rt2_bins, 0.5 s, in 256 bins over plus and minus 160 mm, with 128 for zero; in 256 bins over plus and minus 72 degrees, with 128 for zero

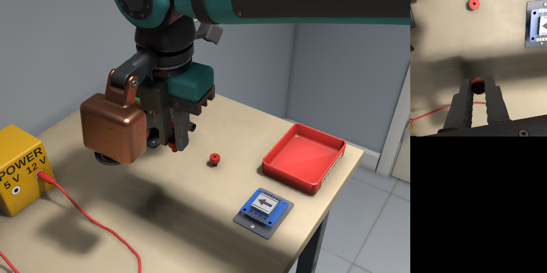R 696 35 929, 0 -1 -100, -99 -14 0, 16. Camera 372 392 1329, 46 -61 -64, -81 -58 -2

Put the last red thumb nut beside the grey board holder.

0 114 139 63 128 128 118 255
